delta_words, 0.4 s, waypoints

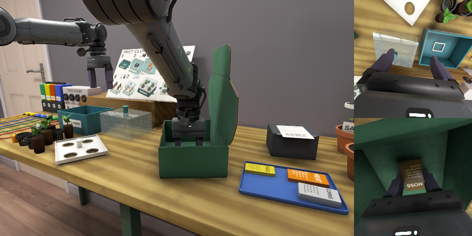R 31 275 596, 0 100 0, -100 0 -1, 52. L -321 79 900, 0 100 0, -85 0 53, 94. Base. Camera 294, 0 24 97, 100 2 0

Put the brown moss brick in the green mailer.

R right 0 tipaway 0 open 11 B500500500
